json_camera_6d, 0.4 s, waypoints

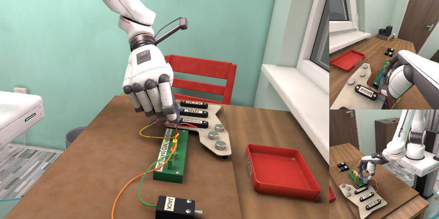R 26 28 635, 35 90 24, -9 29 -95, 0, tips 25 50 154, 26 79 157, 9 64 89, -15 61 79, -31 60 72. Base. Camera 1106, 6 -92 -40
{"arm": {"position": [0.026, 0.028, 0.635], "rotation": [0.931, -0.316, -0.183, -0.088, 0.293, -0.952], "gripper": 0.000, "thumb": [0.025, 0.050, 0.154], "index": [0.026, 0.079, 0.157], "middle": [0.009, 0.064, 0.089], "ring": [-0.015, 0.061, 0.079], "little": [-0.031, 0.060, 0.072]}, "base": [0.000, 0.000, 0.000]}

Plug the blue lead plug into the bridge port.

{"arm": {"position": [0.025, 0.033, 0.636], "rotation": [0.866, -0.365, -0.342, -0.200, 0.374, -0.906], "gripper": 0.000, "thumb": [0.026, 0.058, 0.151], "index": [0.028, 0.070, 0.152], "middle": [0.009, 0.064, 0.089], "ring": [-0.015, 0.062, 0.079], "little": [-0.031, 0.060, 0.072]}, "base": [0.000, 0.000, 0.000]}
